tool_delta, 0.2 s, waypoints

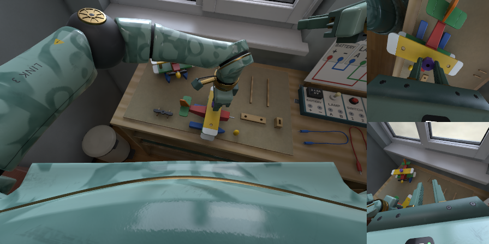R 321 239 388, -36 57 74, 90 1 43, 24. L 121 472 287, 0 100 0, 5 0 100, 29. Base. Camera 1419, 0 91 41, 100 0 0

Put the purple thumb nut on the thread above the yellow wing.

R500500500 L501499504500500500472 B500500500
